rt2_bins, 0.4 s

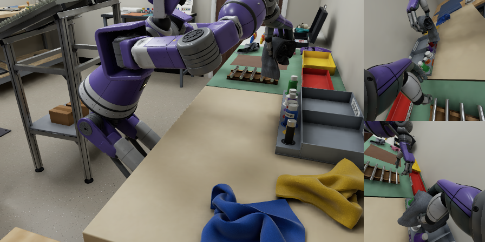R 534 27 218, 8 12 -99, 57 81 14, 31, tips 15 23 124, 21 69 125, 4 68 125, -13 64 122. L 505 278 152, 0 0 -100, -57 82 0, 42, tips 15 -18 124, 24 -75 125, 6 -76 125, -10 -40 66. Base. Camera 571 -1044 455, -30 84 -45, 94 34 0

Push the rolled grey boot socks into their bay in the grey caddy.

0 128 128 128 128 128 128 176 128 128 128 128 128 128 128 128 128 128 128 128 128 128 128 128 128 128 143 128 128 128 128 128 128 128 128 128 128 128 128 137 137 128
